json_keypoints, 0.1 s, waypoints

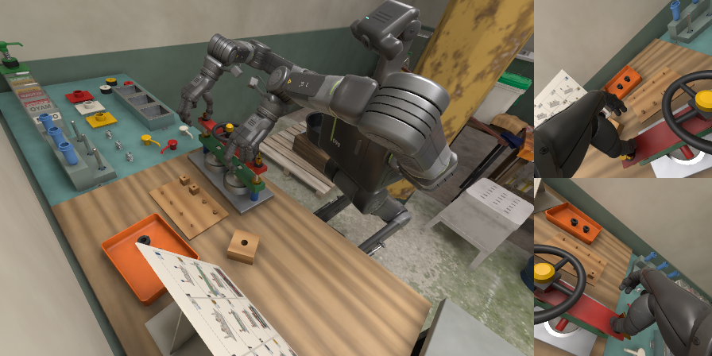R 495 -290 181, -1 0 -100, 97 24 -1, 54, tips 15 12 124, 23 81 125, 6 82 125, -10 40 67, -21 39 60. L 443 -42 181, -1 1 -100, -97 -24 0, 54, tips 15 -12 124, 23 -81 125, 7 -81 125, -10 -40 66, -22 -39 60. Base. Camera 674 439 605, -41 -62 -67, -88 45 13
{"right": {"points": [496.8, -289.6, 300.5, 459.4, -298.7, 181.0, 531.4, -281.2, 180.1], "thumb": [15.2, 12.0, 124.0], "index": [23.4, 80.7, 125.4], "middle": [5.8, 81.6, 125.3], "ring": [-10.2, 40.3, 67.1], "little": [-21.0, 38.9, 59.5]}, "left": {"points": [444.1, -43.1, 301.5, 407.5, -51.1, 181.6, 479.5, -33.5, 181.4], "thumb": [14.7, -11.8, 123.9], "index": [23.4, -80.9, 125.3], "middle": [6.6, -80.9, 124.8], "ring": [-9.9, -40.2, 66.4], "little": [-21.6, -39.2, 59.9]}, "base": [0.0, 0.0, 0.000]}

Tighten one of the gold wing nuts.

{"right": {"points": [496.2, -288.4, 300.5, 457.0, -298.0, 181.4, 530.3, -280.0, 179.7], "thumb": [14.4, 11.2, 124.0], "index": [23.4, 80.9, 125.4], "middle": [5.7, 81.7, 125.3], "ring": [-10.5, 40.3, 66.9], "little": [-20.8, 39.6, 58.7]}, "left": {"points": [445.8, -39.5, 301.5, 409.0, -47.6, 181.6, 481.7, -29.9, 181.4], "thumb": [14.9, -11.2, 123.8], "index": [23.2, -80.8, 125.2], "middle": [6.5, -81.0, 124.7], "ring": [-10.0, -40.3, 66.3], "little": [-21.4, -39.3, 59.7]}, "base": [0.2, 0.0, 0.001]}
